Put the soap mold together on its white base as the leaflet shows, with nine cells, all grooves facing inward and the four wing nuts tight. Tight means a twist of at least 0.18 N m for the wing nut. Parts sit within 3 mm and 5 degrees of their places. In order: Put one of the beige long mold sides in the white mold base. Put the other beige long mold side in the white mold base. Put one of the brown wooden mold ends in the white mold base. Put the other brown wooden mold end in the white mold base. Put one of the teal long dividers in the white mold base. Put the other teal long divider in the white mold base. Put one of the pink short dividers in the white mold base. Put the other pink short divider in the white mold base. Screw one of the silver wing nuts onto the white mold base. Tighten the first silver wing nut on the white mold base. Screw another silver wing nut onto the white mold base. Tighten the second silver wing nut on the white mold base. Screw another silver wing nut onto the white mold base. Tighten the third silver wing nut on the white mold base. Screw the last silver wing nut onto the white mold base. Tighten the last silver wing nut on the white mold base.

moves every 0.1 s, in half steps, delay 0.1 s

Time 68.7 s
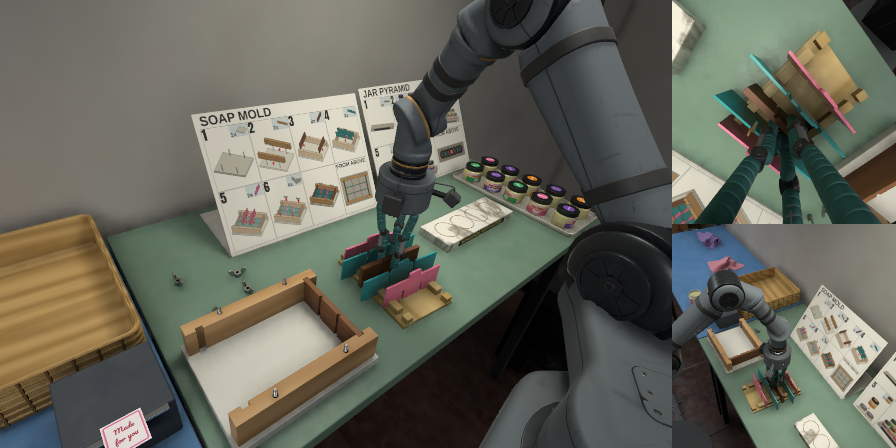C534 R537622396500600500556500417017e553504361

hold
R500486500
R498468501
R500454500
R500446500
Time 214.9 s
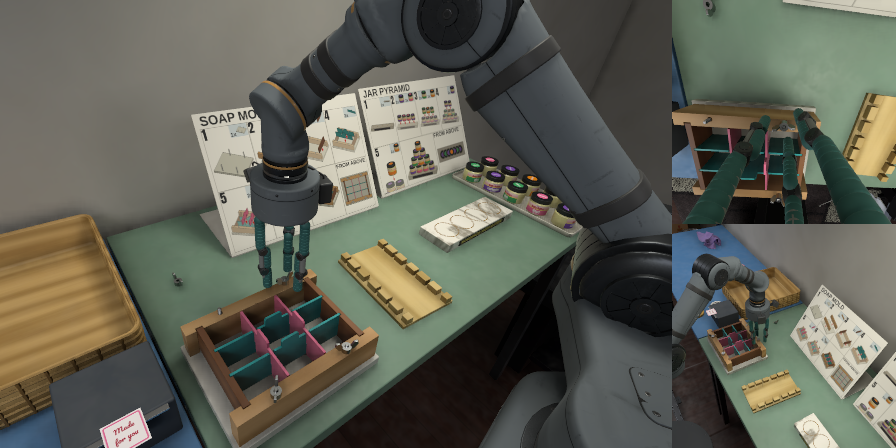C534 R486613369499600501498499600044e528507342

R502500499500384500500e503502500
R502500499500382500500
R502500499500382500500
R500500500500384500500
R498500501502382499500
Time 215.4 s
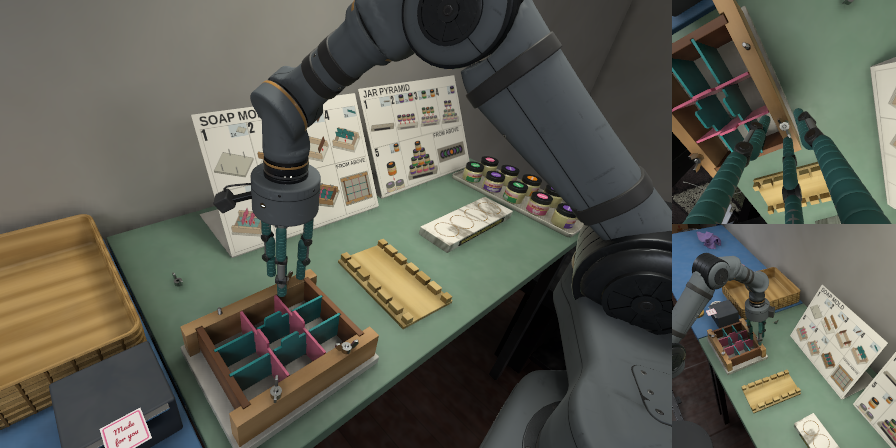C534 R486613368499600500406499535044e528506342

R500500500502382499500
R500500500500384500500
R502500499499382498500e498502501
R500500500500382500500
R500500500500382500500
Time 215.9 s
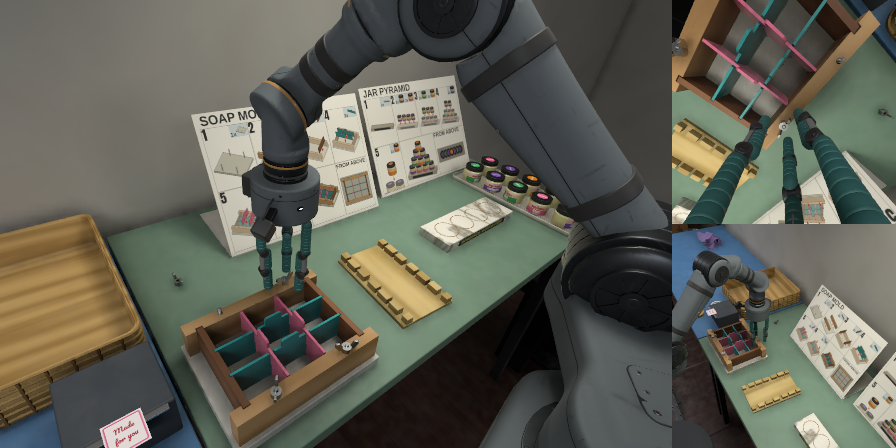C534 R486613368500600500426500432044e527505342

R500500500500384500500
R500500500502384499500
R500500500502384499500
R502500499500382500500e501506502
R500500500499382498500
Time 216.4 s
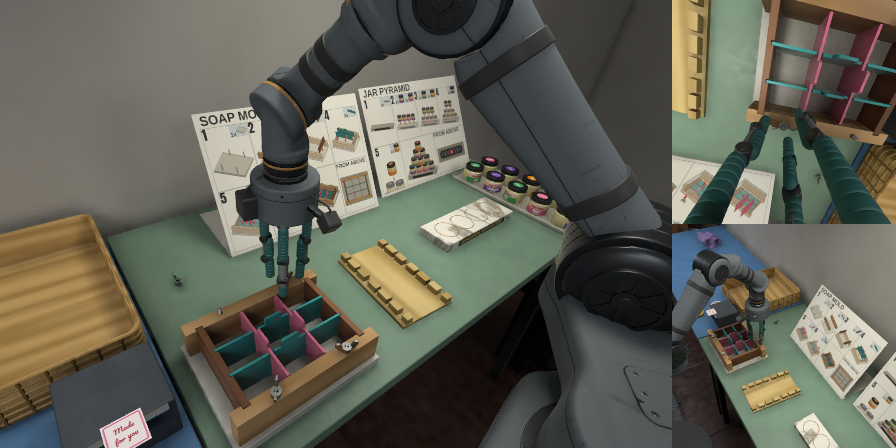C534 R486613368499600501515501401044e526504342

R503500500500384500500
R500500500500384500500
R500500500502384499500
R500500500502384499500
R502500499500390500460
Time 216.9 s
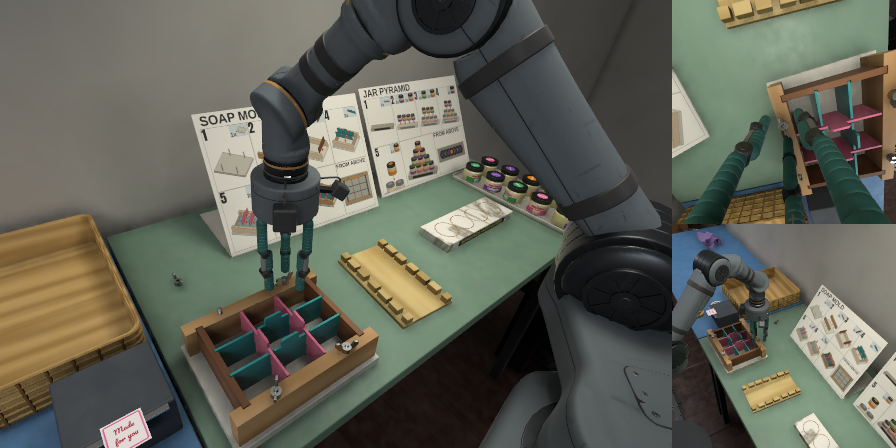C534 R486613368499600500595501468044e526504342

R502500499500432500460
R500500500500474500460
R500500500500496500463
hold
hold
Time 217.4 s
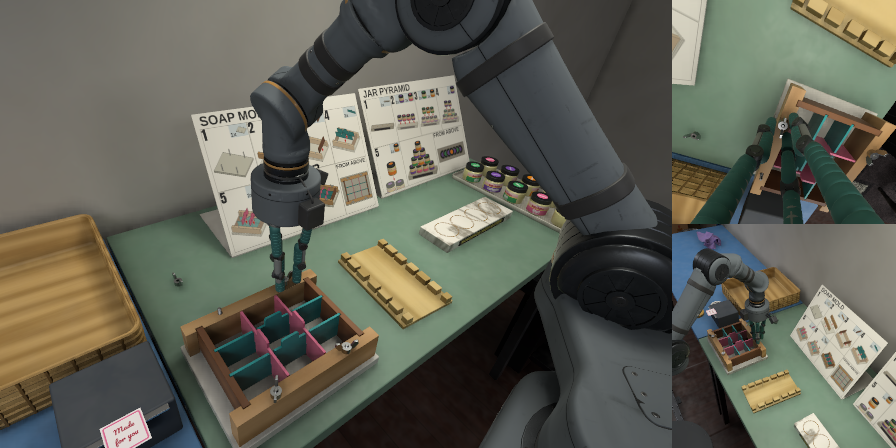C534 R486613368499600500598501520020e526504342

hold
hold
hold
hold
R500500500499548498500e504506499
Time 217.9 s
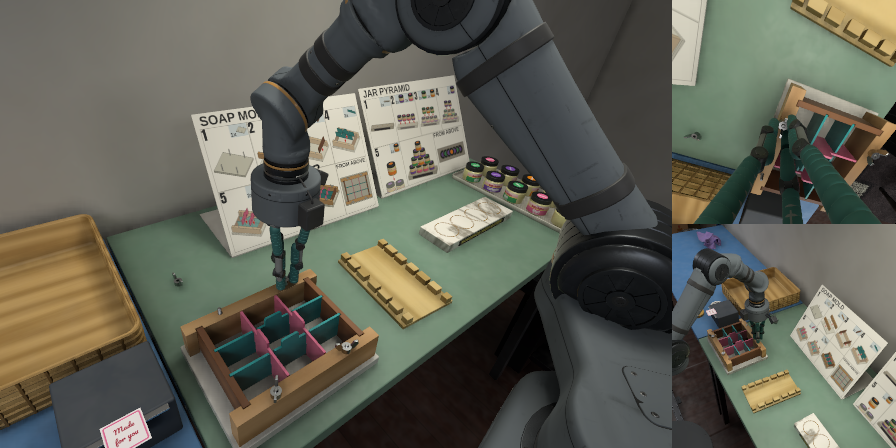C534 R486613368499600500598501520016e526503342

R500500500499596498500
R500500500500614500500
R500500500500616500500
R500500500498618501500
R500500500498616501500
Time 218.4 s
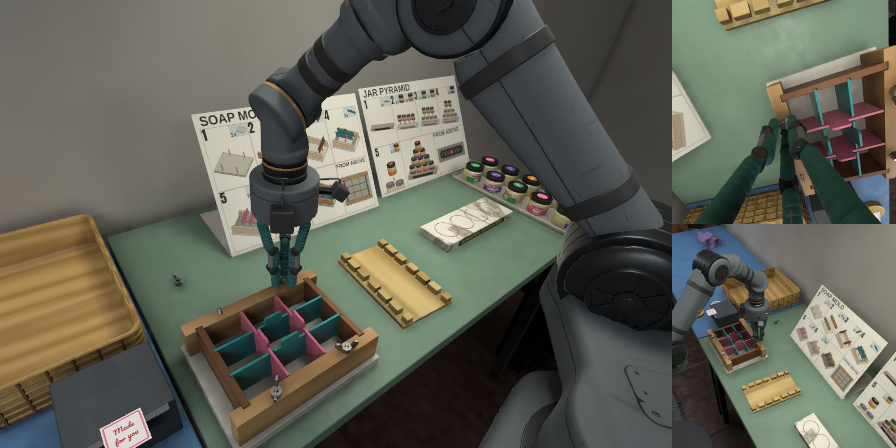C534 R486613368499600501584501445015e526504342

R500500500498616501500
R500500500498618501500e504510502
R500500500498618501500
R500500500498616501500
R500500500498616501500
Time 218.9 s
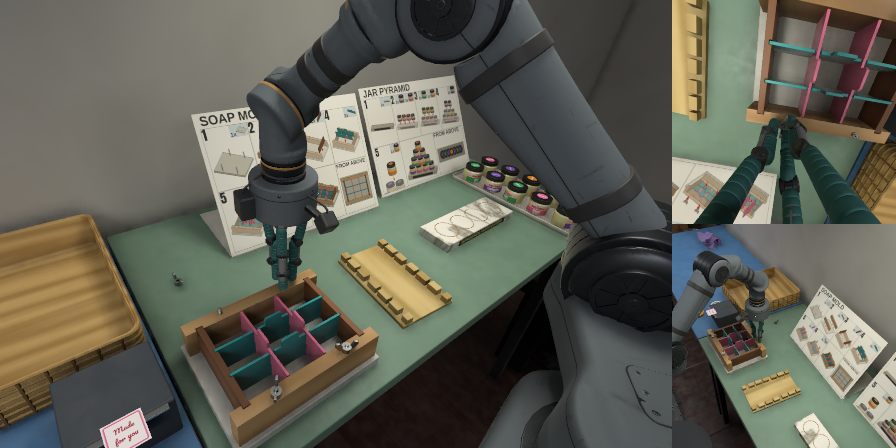C534 R486613369500600501491501400015e526505342

R500500500498618501500
R500500500500618503500
R500500500500618503500
R500500500501616502500e506508498
R500500500500616500500
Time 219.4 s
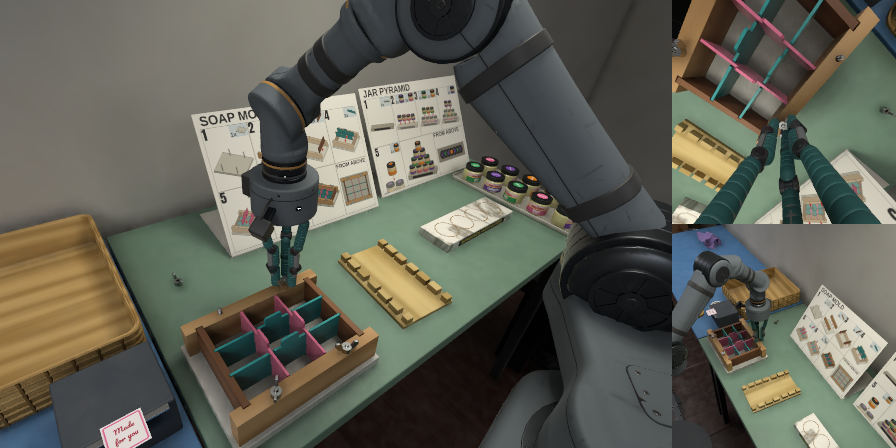C534 R486613369500600500408500462015e526505343

R500500500501616502500
R500500500501618502500
R500500500501616502500
R500500500501616502500
R500500500501616502500
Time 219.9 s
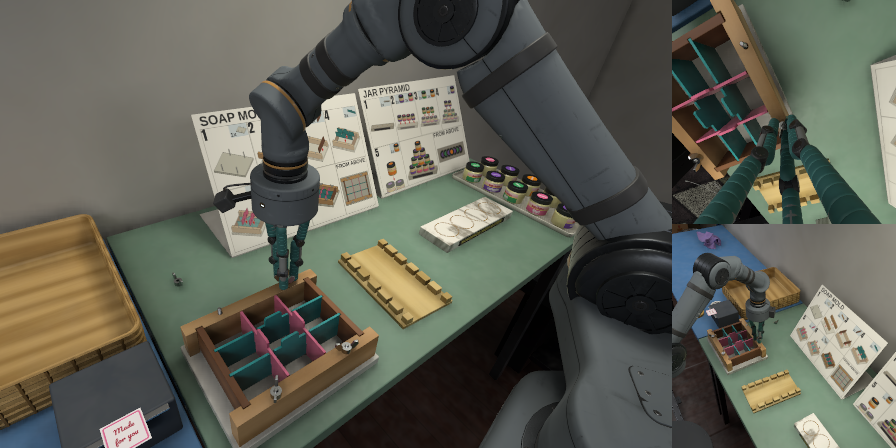C534 R486613369500600500423500563015e527506343

R500500500501616502500
R500500500500618500500e506506498
R500500500500608500528
R500500500502568499500
R500500500502524499500
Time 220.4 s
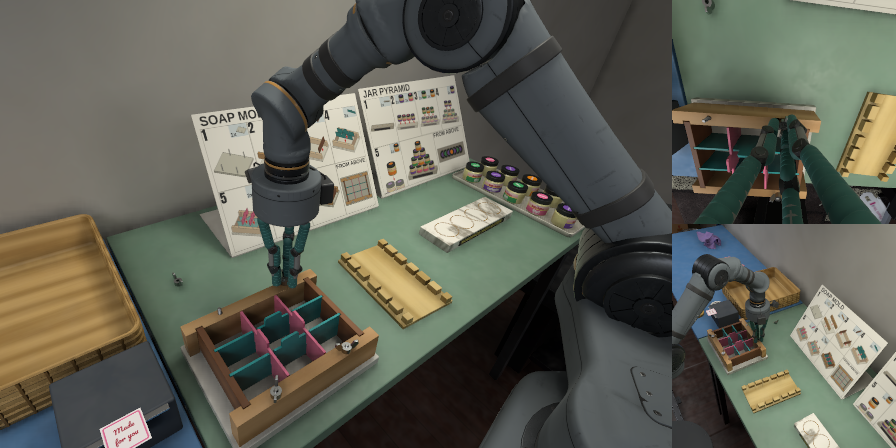C534 R487613369499600500518500598017e528507342

R500502500500504500500
hold
R501500502
hold
hold
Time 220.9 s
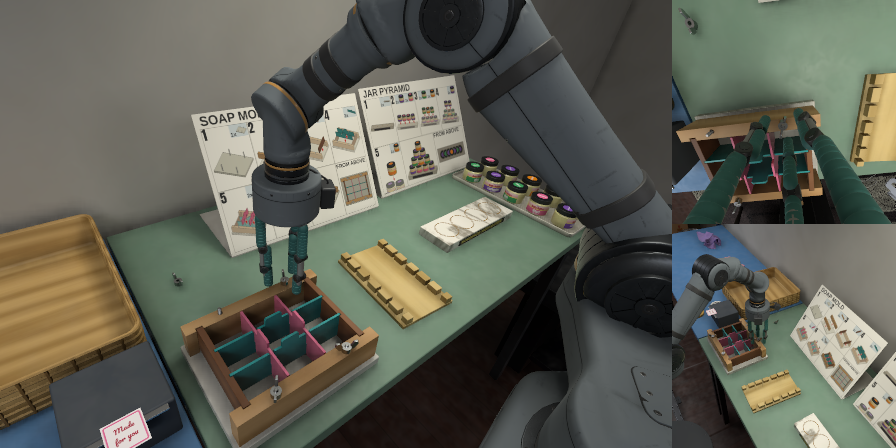C534 R487613369499600500529500596044e528507342

hold
R500500500500452500500
R500500500500402500500
R497498500500382500500
R498498501500384500500
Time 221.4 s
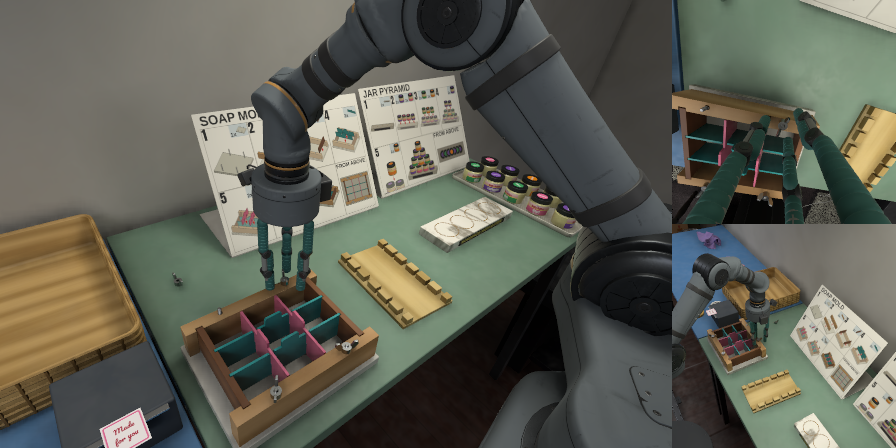C534 R487613369500600500483500599044e528507342

R500500500500384500500e500500500
R500502500500382500500
R500500500500382500500
R499500498500384500500
R500500500500384500500
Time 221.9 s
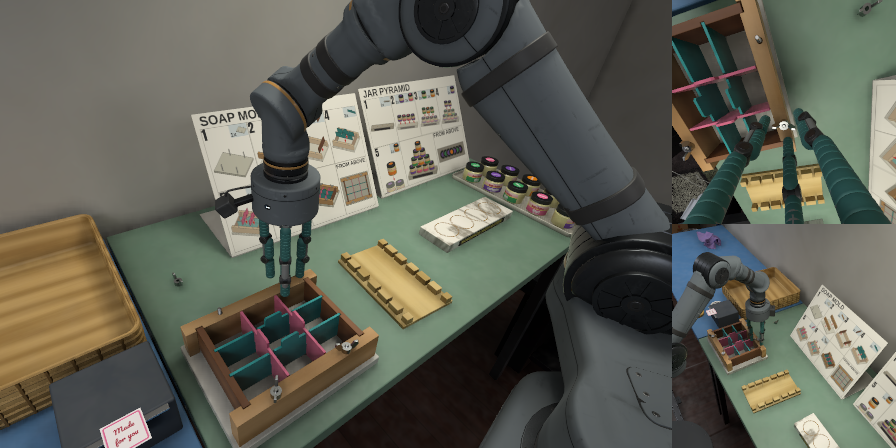C534 R486613369500600500405500531044e527506343

R500500500500382500500
R500500500500382500500e500500500
R500500500500384500500
R500500500500384500500
R498500501500382500500
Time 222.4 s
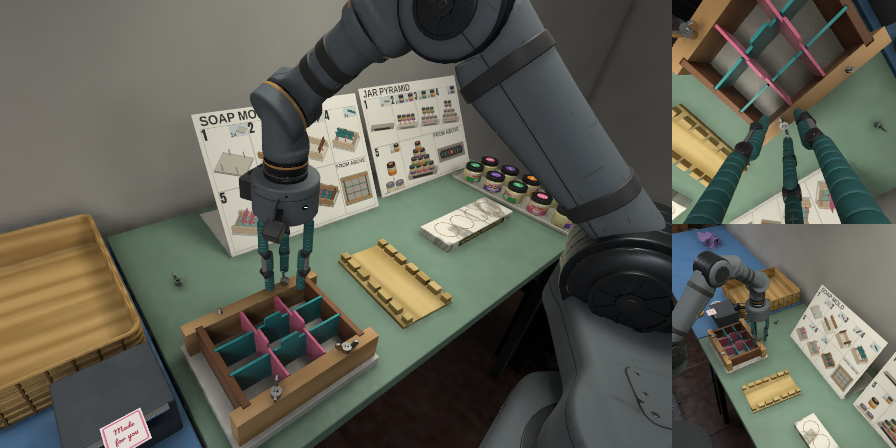C534 R486613369500600500429500430044e527505343

R498500501500384500500
R500500500500384500500e503504500
R500500500502382499500
R500500500500382500500
R499500498500382500500
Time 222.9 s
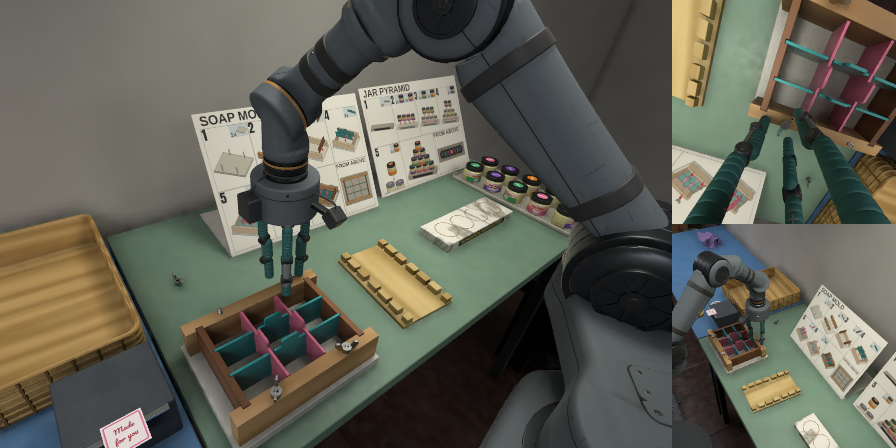C534 R486613369499600500540500408044e526505343

R500500500500384500500
R500500500500382500500
R500500500500382500500
R499500498502382499500e502504496
R499500498502392499460
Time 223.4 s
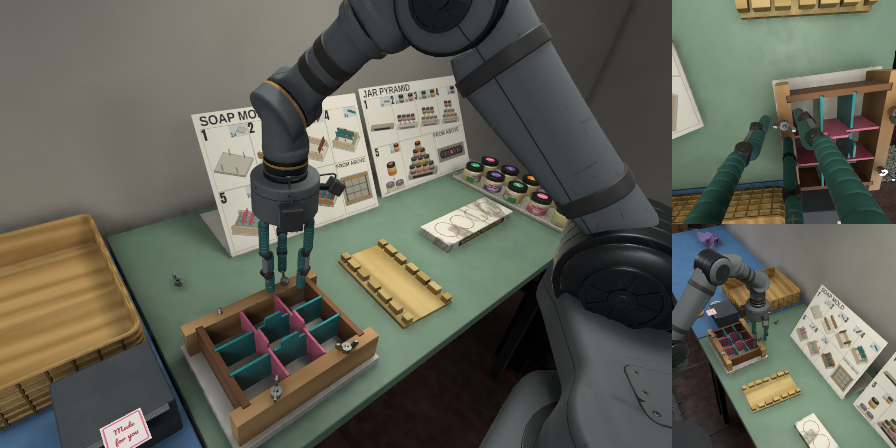C534 R486613369499600500598501482044e526504343

R502500499500432500460
R500500500500474500460
R498500501500496500462
hold
hold
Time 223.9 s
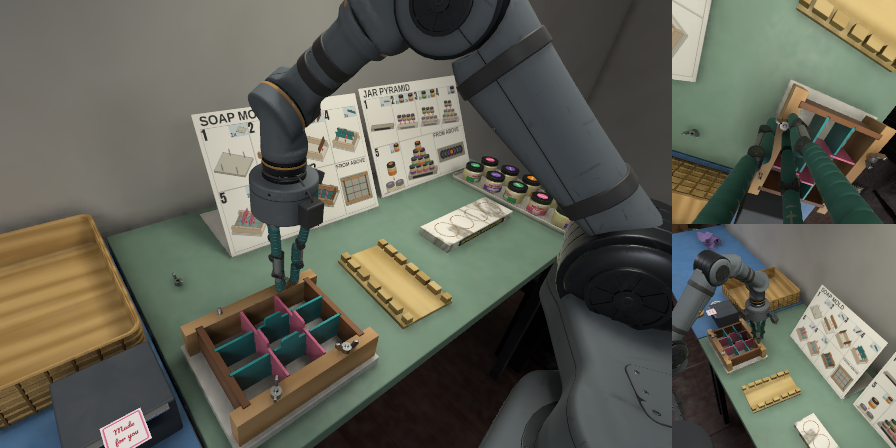C534 R486613369500600500597500524017e526505343

hold
hold
hold
hold
hold
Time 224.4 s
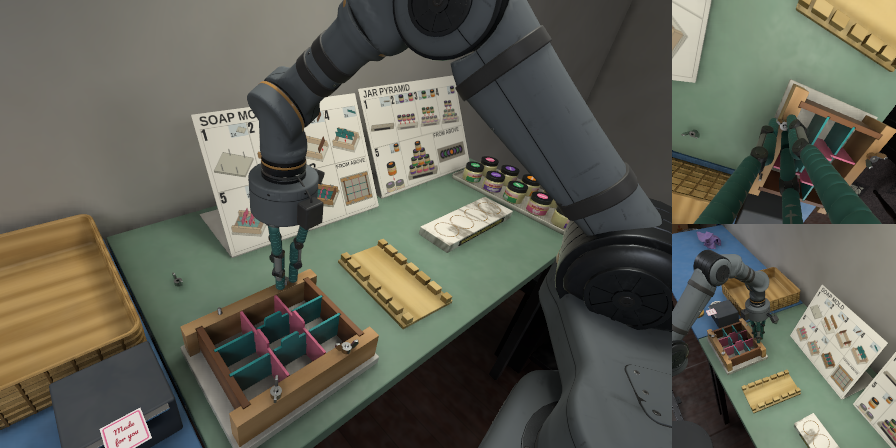C534 R486613369500600500597500524016e526505343

hold
R502500499500550500500
R500500500500598500500
R500500500500618503500
R500500500500618503500
R500500500500618500500
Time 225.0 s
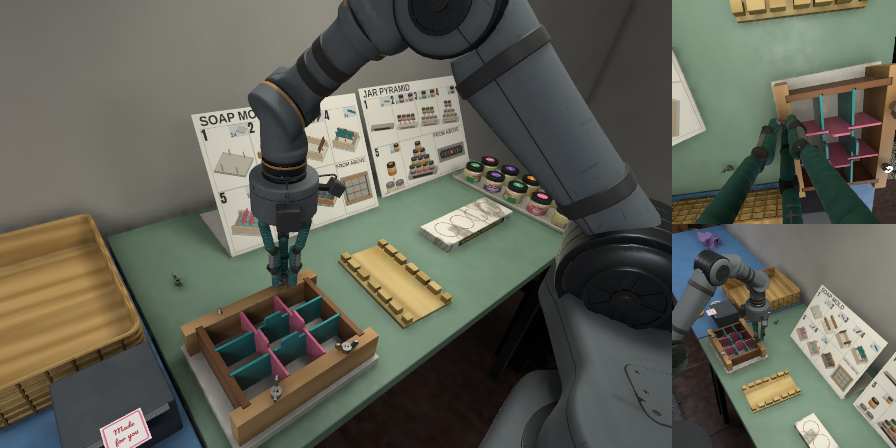C534 R486613369500600501590501457015e526505343

R500500500500618500500e506506498
R500500500501618502500
R500500500501618502500
R500500500500618503500
R500500500500618503500
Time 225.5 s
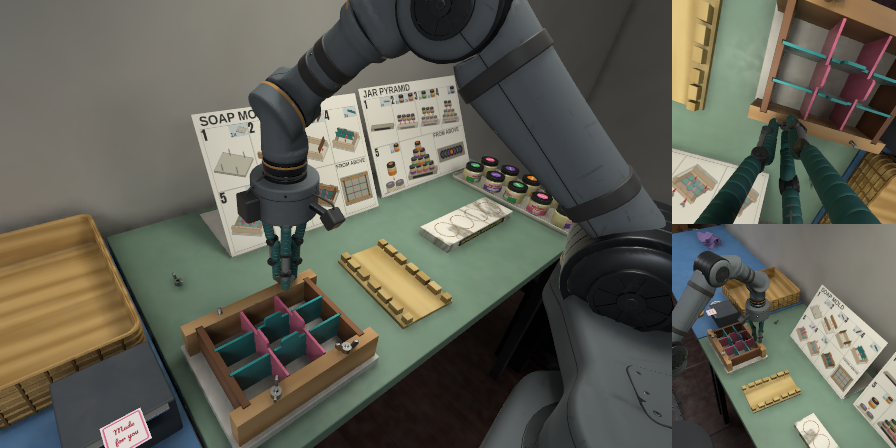C534 R486613369500600500503500400015e526505343

R500500500501618502500
R500500500501618502500
R500500500501620502500
R500500500500618500500e504506499
R500500500500616500500
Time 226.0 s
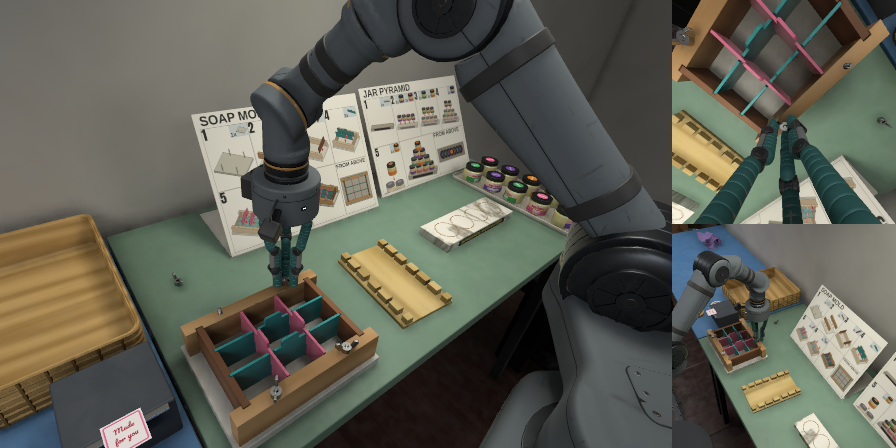C534 R487613368500600500408500461015e527505343

R500500500500618500500
R500500500500620500500
R500500500500620500500
R500500500500618500500e502504499
R500500500500618500500
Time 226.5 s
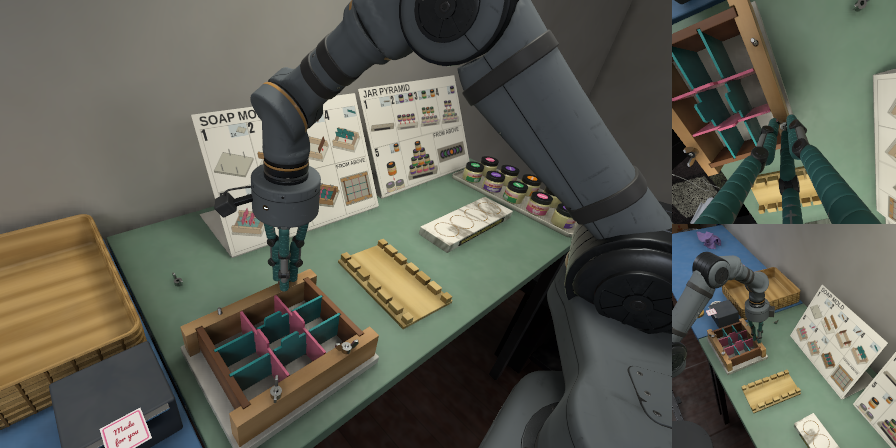C534 R486613368499600500417499556015e527506342

R501500502500618500500
R501500502500618500500e506508498
R500500500500620500500
R502500499500610500528
R503500500499570498500
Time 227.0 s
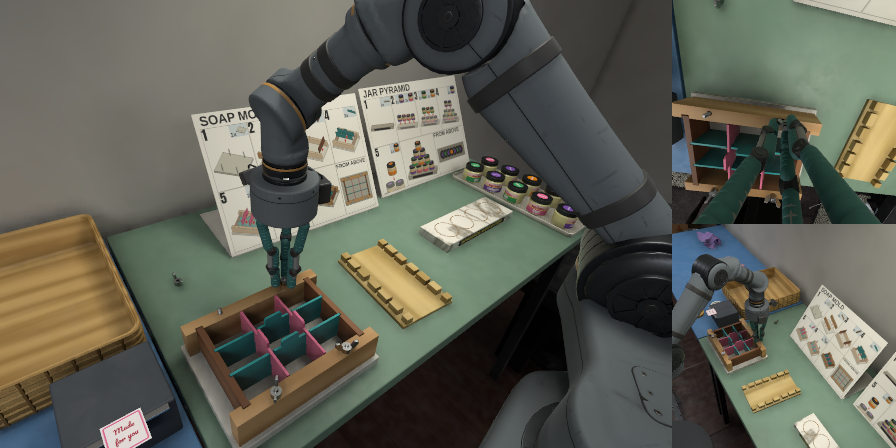C534 R486613368499600501511499599016e528507342

R503500500
hold
hold
hold
hold
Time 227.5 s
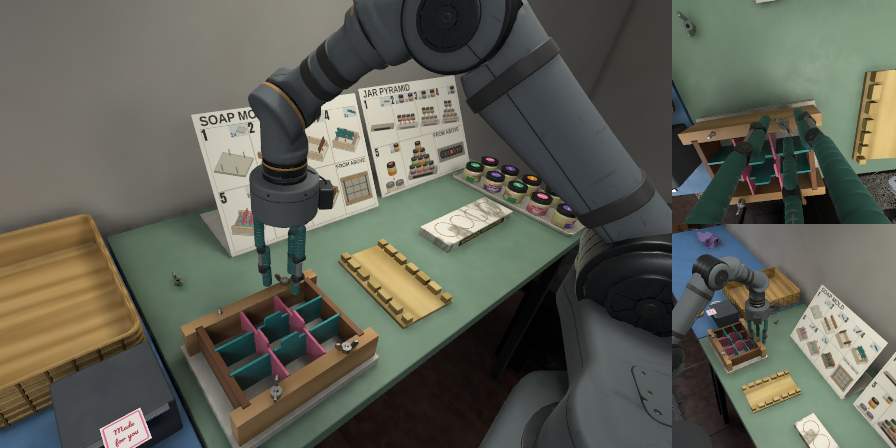C534 R486613368500600500531500595044e528507342

hold
R500500500500452500500
R500500500500404500500
R500500500500384500500
R502500499500382500500
R501498502500382500500
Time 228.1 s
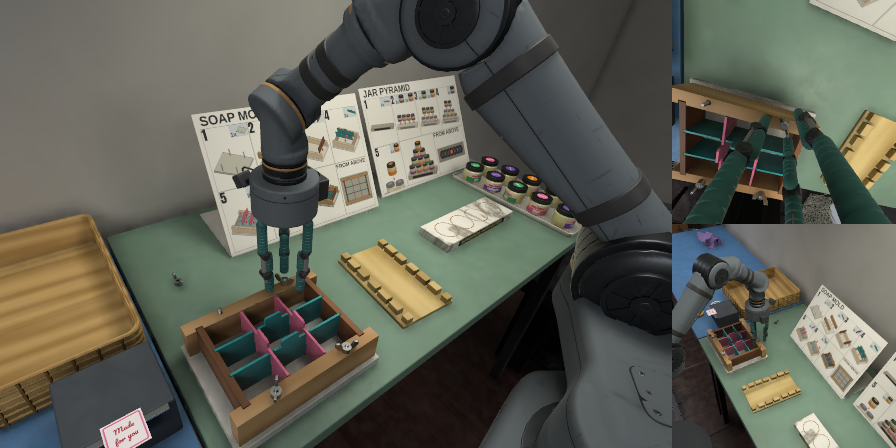C534 R486613368500600500476500597044e527507342

R500498500500382500500e500502500
R500500500500382500500
R501500502500382500500
R500500500500384500500
R500502500500384500500
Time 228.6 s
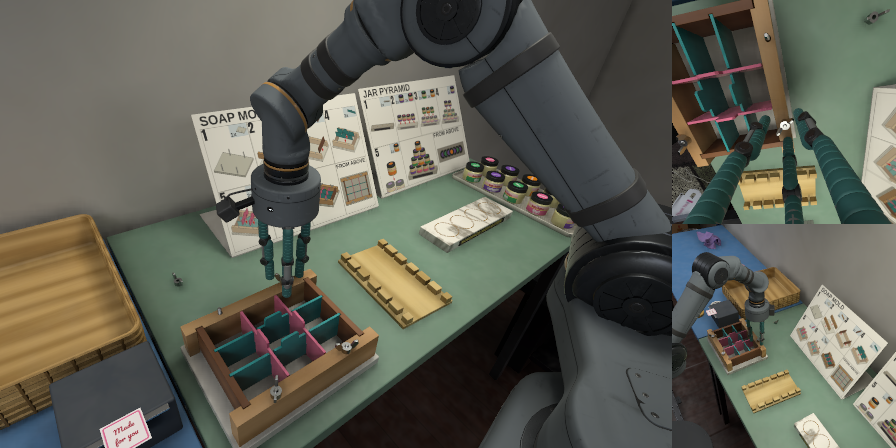C534 R486613368499600501403499523044e528506342

R500500500499382498500
R500498500500382500500
R500500500500382500500e503502500
R500500500500382500500
R501500502502382499500
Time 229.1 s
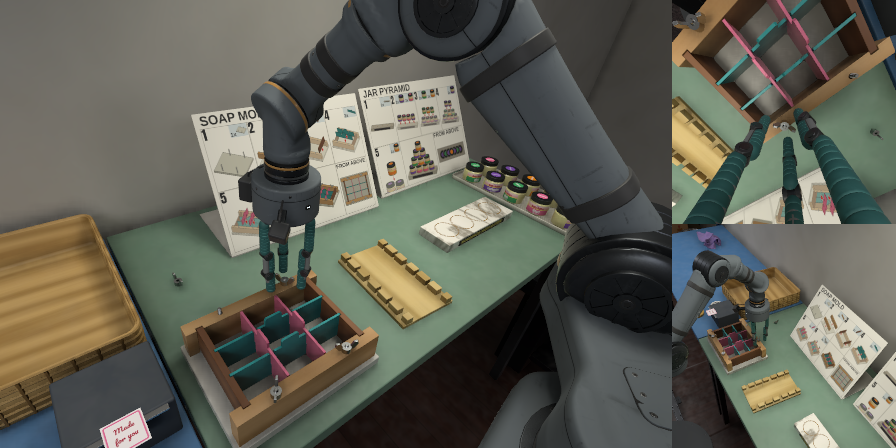C534 R486613368499600500434500424044e527505342

R500502500500384500500
R498500501500384500500
R501500502500384500500
R500500500502384499500
R500500500502384499500e497504500
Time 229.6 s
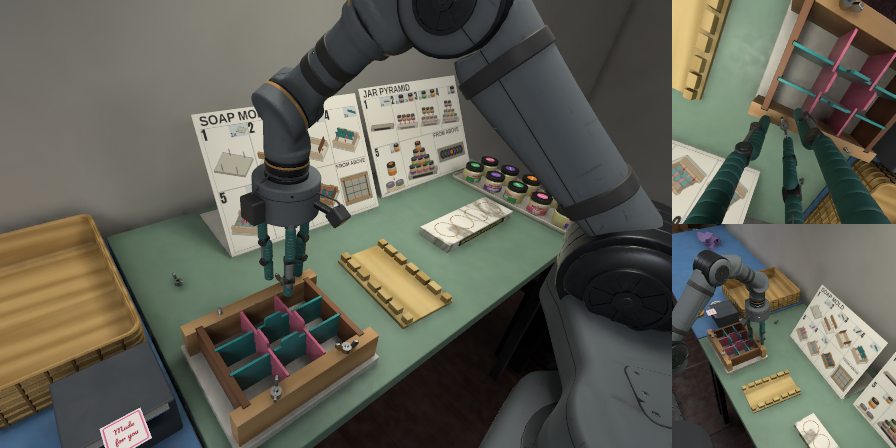C534 R487613369499600500537501407044e527504343

R500500500502384499500
R501500502500382500500
R498500501500382500500
R498500501500390500460
R500500500502432499460
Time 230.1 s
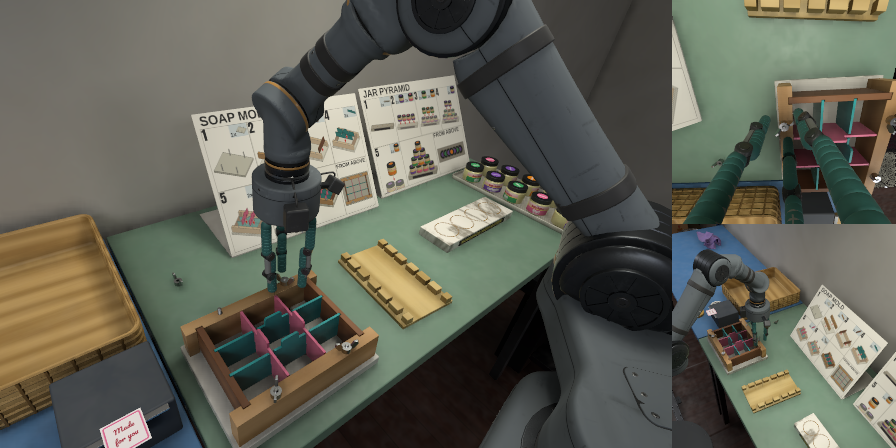C534 R486613369499600500599501490044e526504343

R501500502502476499460
R500500500500496500463
hold
hold
hold
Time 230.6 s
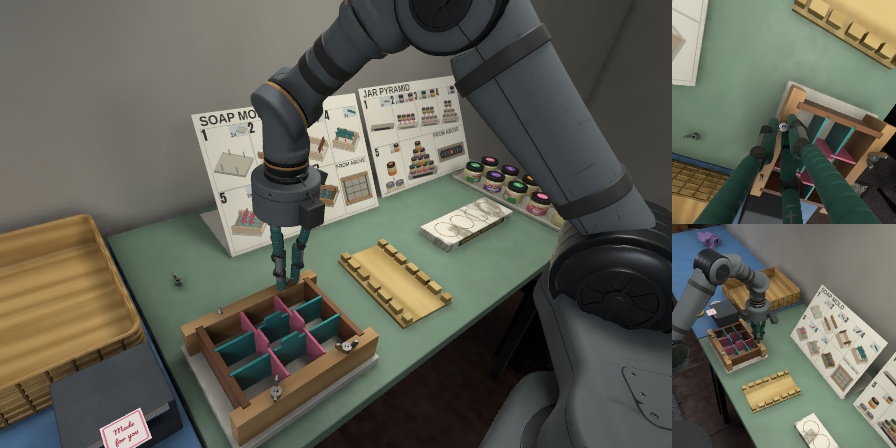C534 R486613369499600500598500521017e526504343

hold
hold
hold
R500500500500548500500e504506499
R500500500500594500500
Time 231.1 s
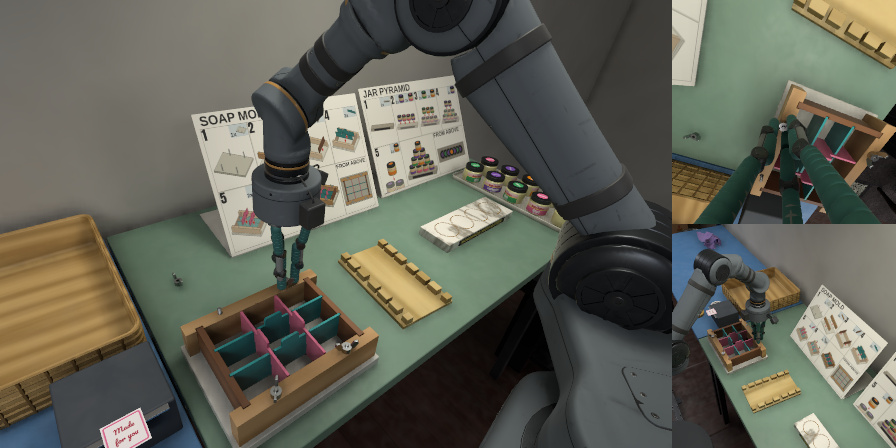C534 R487613369499600500598501521015e526504343

R500500500502614499500
R500500500502612499500
R500500500500614500500
R500500500500614500500
R500500500500614500500e506508498
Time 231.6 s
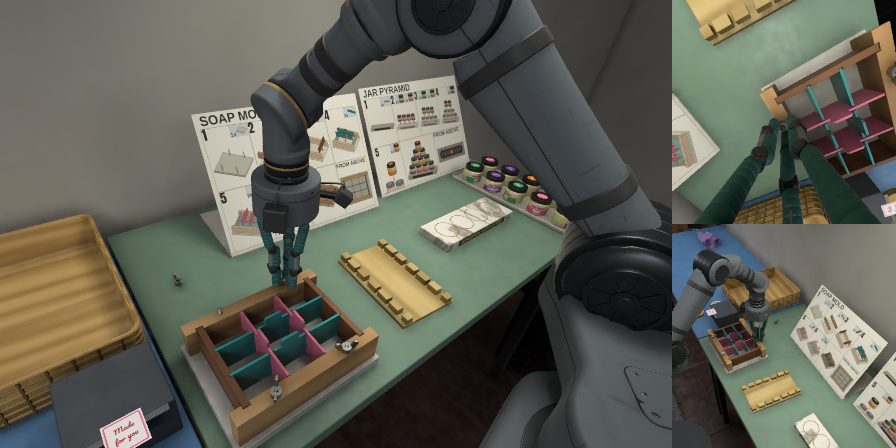C534 R487613368499600500572501431015e526504343

R500500500500614500500
R501500502500614500500
R501500502500614500500
R501500502500614500500
R501500502500614500500
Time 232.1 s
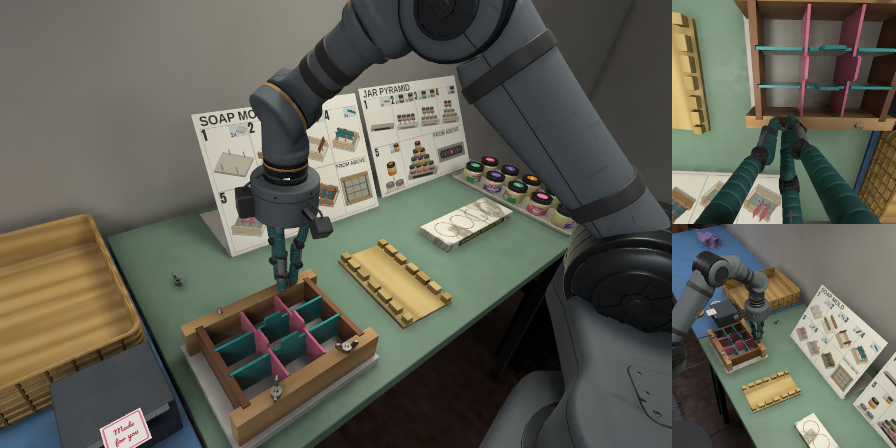C534 R486613368499600501475501403015e527505342

R501500502498614501500
R501500502498612501500
R503500500498614501500
R503500500500616500500e506508498
R503500500500612500500
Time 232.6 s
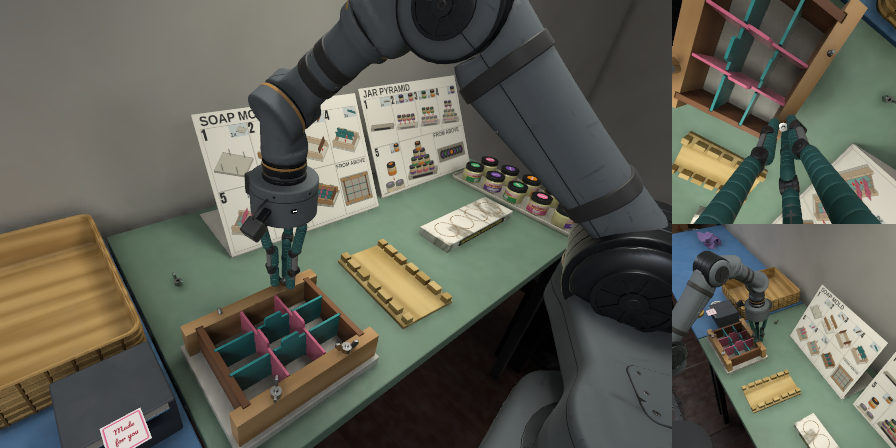C534 R486613368499600501401500484015e527506342

R503500500498614501500
R502500499498614501500
R502500499498610501500
R502500499500600500500
R502500499500586500500
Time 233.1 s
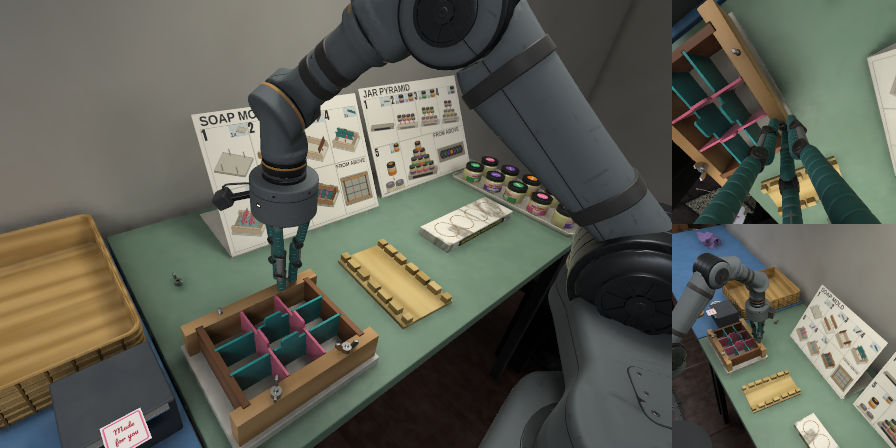C534 R486613369500600501429499570015e527507342

R502500499498580501500
R502500499498578501500
R502500499498580501500
R502500499498576501500e506508501
R499500498500548500500
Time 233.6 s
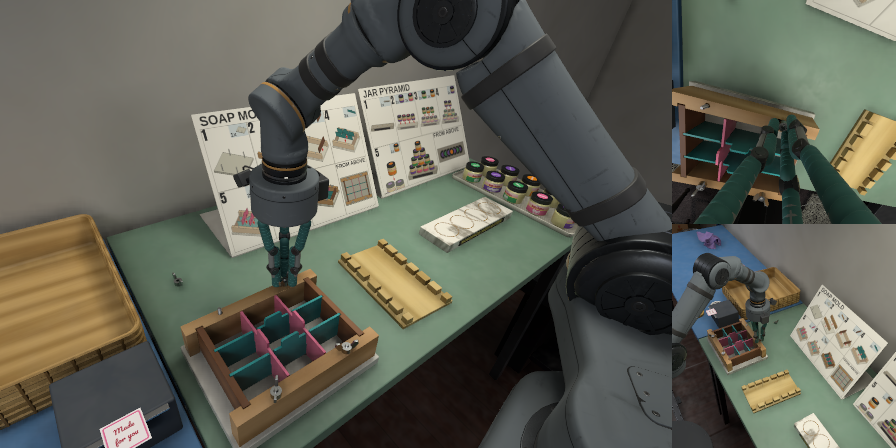C534 R486613369500600501496499600015e527507342

R499500498
hold
R499500498500504503500
hold
hold
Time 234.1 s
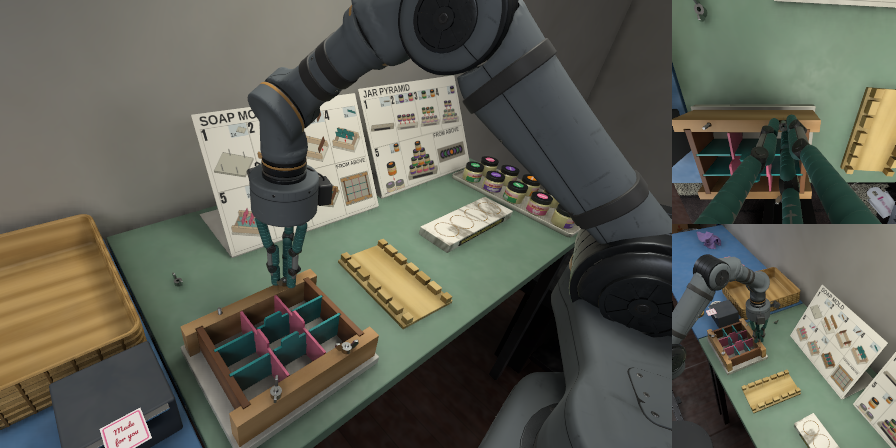C534 R486613369500600500516500599015e528508342

hold
R499498498500504500520
hold
hold
R500500497500500503500
hold
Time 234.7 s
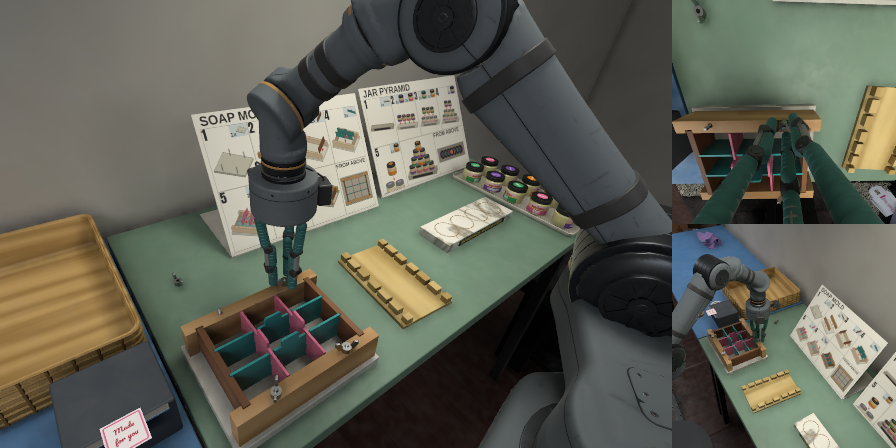C534 R486613369500600500517500598027e527507342

hold
hold
hold
R500480500
R496462501500496500504
